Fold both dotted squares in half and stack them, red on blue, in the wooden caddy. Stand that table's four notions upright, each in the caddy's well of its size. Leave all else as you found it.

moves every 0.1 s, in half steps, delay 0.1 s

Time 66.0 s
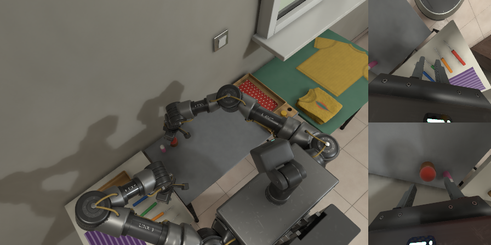C559 R447809407477597508466500406072e522724406 L452791327500600500472500404025e411694291

hold
hold
hold
hold
hold
hold
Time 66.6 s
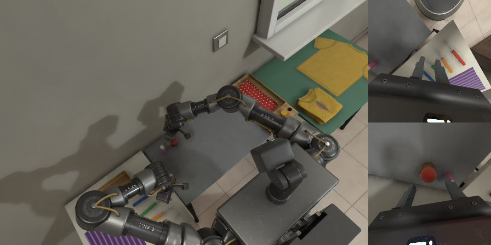C559 R447810408477597508466500406073e522725405 L452791327500600500472500404025e411694291

hold
hold
hold
R502500501
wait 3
R500514500
R502530501
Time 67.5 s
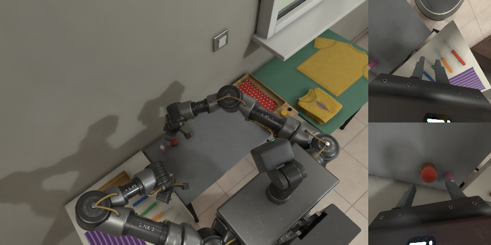C559 R448810408477597508466500406073e522725406 L452791327500600500472500404025e411694291

R502542501
R500542500
R500538500
R500532500
R500520500
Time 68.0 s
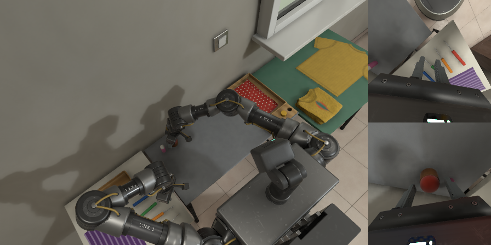C559 R448819408477597508466500406073e522732405 L452791327500600500472500404025e411694291

hold
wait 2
R502498501500500500460
R502498501500500500460
R500500500500500500460
R500500500500500500460
